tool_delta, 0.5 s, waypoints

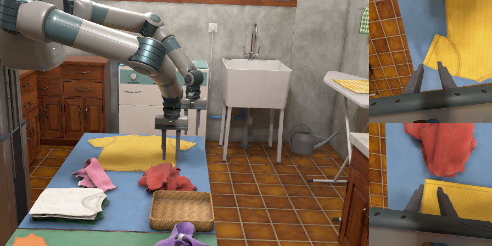R -35 633 1582, -1 100 -1, -100 -1 0, 39. L 54 634 1898, 0 100 0, -100 0 0, 40. Base. Camera 1476, 1 30 95, 100 -3 0

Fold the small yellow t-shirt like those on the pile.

R500500515501499500500 L500500514500500500500 B500500500
